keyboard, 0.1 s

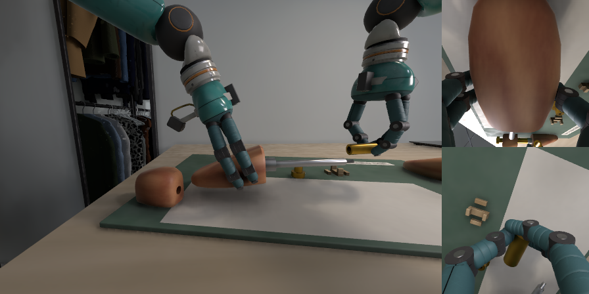R 294 54 324, 0 100 0, 26 0 -96, 0, tips 0 -8 144, 12 -3 142, -12 20 147. L 38 85 278, 43 90 -3, 10 -2 99, 74, tips 0 47 145, 12 -45 146, -12 -43 146. Base. Head 0 10. Camera 144, 0 18 98, 100 0 0

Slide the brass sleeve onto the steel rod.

R> a6 f2 s17 L> x15
